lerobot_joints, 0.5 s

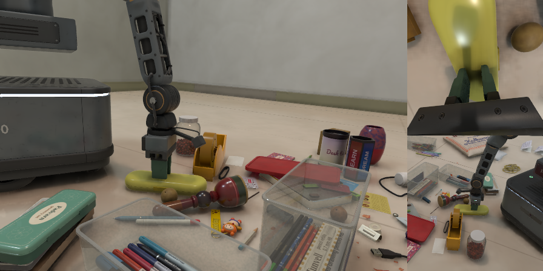R joints 48 90 77 0 13 -11, 348 -316 46, 0 0 -100, -59 -81 0, 24. Torso joints 21. Camera 130 -930 311, 47 85 -25, 88 -47 5
{"j1.pos": 47.7, "j2.pos": 89.6, "j3.pos": 76.9, "j4.pos": -0.3, "j5.pos": 13.3, "j6.pos": -11.5, "grip.pos": 25, "t1.pos": 21.3}

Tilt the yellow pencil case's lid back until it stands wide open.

{"j1.pos": 48.8, "j2.pos": 87.5, "j3.pos": 78.7, "j4.pos": 7.4, "j5.pos": 14.3, "j6.pos": -20.3, "grip.pos": 72, "t1.pos": 21.2}
